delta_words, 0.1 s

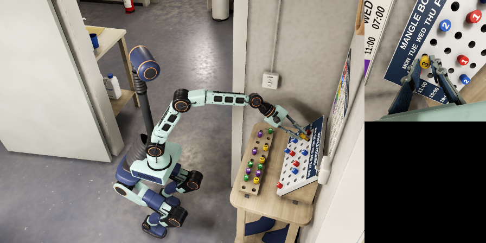R 465 1144 1075, 76 58 -31, -65 58 -50, 24. Base. Camera 2115, -7 68 73, 100 10 0

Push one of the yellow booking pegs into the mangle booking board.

R right 11 down 8 near 4 tipaway 0 close 24 B500500500
